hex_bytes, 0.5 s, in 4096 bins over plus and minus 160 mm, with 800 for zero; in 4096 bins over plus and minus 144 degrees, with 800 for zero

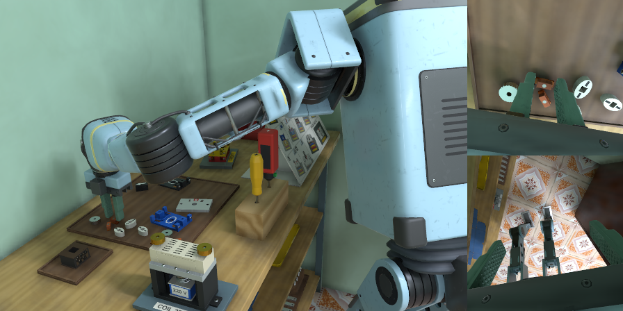R 496 271 1164, 0 100 0, 98 0 18, 110. L -332 542 911, 0 100 0, 89 0 -45, 26. Base. Camera 572, -2 39 92, 100 4 0

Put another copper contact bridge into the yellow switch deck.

80080080080080080000080380284C800800800C32800800800
